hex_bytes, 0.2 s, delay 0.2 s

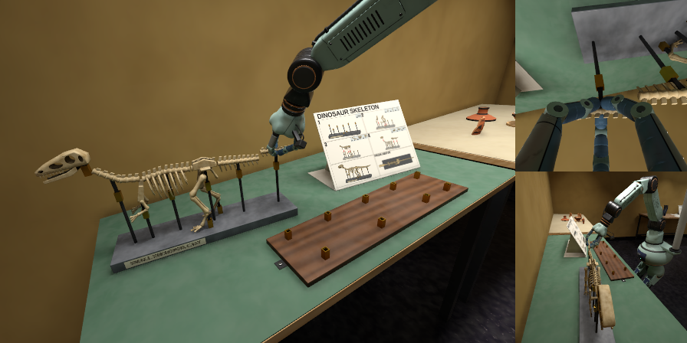R 39 217 657, -27 85 46, -92 -37 15, 7, tips 0 -10 145, 9 3 145, -14 8 147. Base. Camera 408, -4 39 92, 100 9 0

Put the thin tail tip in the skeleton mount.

81C7E88398297FC7ECFFF800800800800800800800800800800800800
